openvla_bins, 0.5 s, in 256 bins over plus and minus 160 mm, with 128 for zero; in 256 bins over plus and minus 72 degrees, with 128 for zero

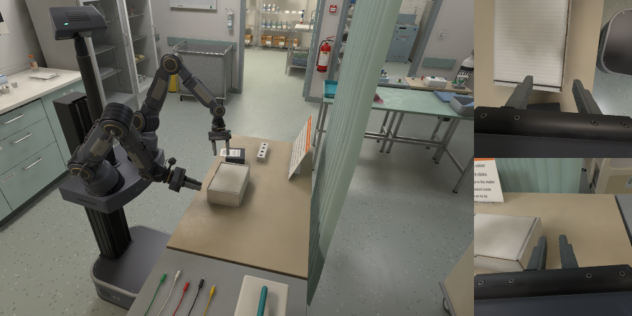R -168 123 1239, 92 34 21, 0 54 -84, 18. L -82 -25 1496, 8 97 22, -96 1 29, 60. Base. Camera 1771, 3 -84 -55

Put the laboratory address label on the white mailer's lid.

128 128 128 128 128 128 42 116 89 188 105 146 93 121 128 128 128
